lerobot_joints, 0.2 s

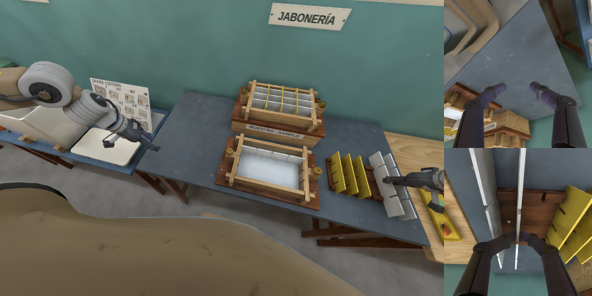R joints 79 69 -101 77 -49 -2 8, 434 -544 65, 32 0 -95, -1 100 0, 0, tips 0 -8 145, 0 6 145. L joints 95 78 -108 127 -59 -11 10, 334 360 131, 28 -20 -94, 58 81 0, 40, tips 0 29 146, 0 -28 147. Torso joints 587. Base. Head 15 57. Camera 84 17 603, 52 14 -84, 26 -97 0
{"right_j1.pos": 79.0, "right_j2.pos": 69.3, "right_j3.pos": -101.1, "right_j4.pos": 76.8, "right_j5.pos": -49.0, "right_j6.pos": -1.6, "right_j7.pos": 7.6, "right_grip.pos": 0, "right_thumb_x.pos": 0.0, "right_thumb_y.pos": -7.8, "right_thumb_z.pos": 144.7, "right_index_x.pos": 0.0, "right_index_y.pos": 6.1, "right_index_z.pos": 145.4, "left_j1.pos": 95.5, "left_j2.pos": 78.3, "left_j3.pos": -108.0, "left_j4.pos": 127.2, "left_j5.pos": -58.9, "left_j6.pos": -10.9, "left_j7.pos": 9.6, "left_grip.pos": 32, "left_thumb_x.pos": 0.0, "left_thumb_y.pos": 28.8, "left_thumb_z.pos": 146.2, "left_index_x.pos": 0.0, "left_index_y.pos": -28.3, "left_index_z.pos": 146.9, "t1.pos": 587.4, "forward.pos": 0.0, "left.pos": 0.0, "turn_left.pos": 0.0, "pan.pos": 15.0, "tilt.pos": 57.0}

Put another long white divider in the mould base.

{"right_j1.pos": 81.3, "right_j2.pos": 70.4, "right_j3.pos": -100.2, "right_j4.pos": 78.2, "right_j5.pos": -52.2, "right_j6.pos": -1.8, "right_j7.pos": 7.7, "right_grip.pos": 0, "right_thumb_x.pos": 0.0, "right_thumb_y.pos": 16.1, "right_thumb_z.pos": 130.3, "right_index_x.pos": 0.0, "right_index_y.pos": -28.3, "right_index_z.pos": 120.9, "left_j1.pos": 95.5, "left_j2.pos": 78.3, "left_j3.pos": -108.0, "left_j4.pos": 127.3, "left_j5.pos": -58.9, "left_j6.pos": -10.9, "left_j7.pos": 9.6, "left_grip.pos": 32, "left_thumb_x.pos": 0.0, "left_thumb_y.pos": 28.9, "left_thumb_z.pos": 146.1, "left_index_x.pos": 0.0, "left_index_y.pos": -28.4, "left_index_z.pos": 146.8, "t1.pos": 587.5, "forward.pos": 0.0, "left.pos": 0.0, "turn_left.pos": 0.0, "pan.pos": 15.0, "tilt.pos": 57.0}
